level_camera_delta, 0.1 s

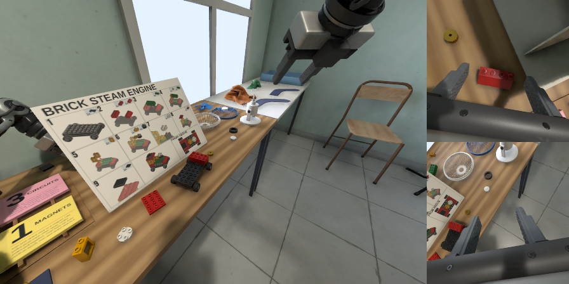R 178 66 356, -6 77 64, 100 0 10, 56. L -450 329 411, 54 82 19, 33 0 -94, 88. Base. Camera 1133, 0 57 82, 100 0 0

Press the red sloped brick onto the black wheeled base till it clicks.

L500499501 B500500500
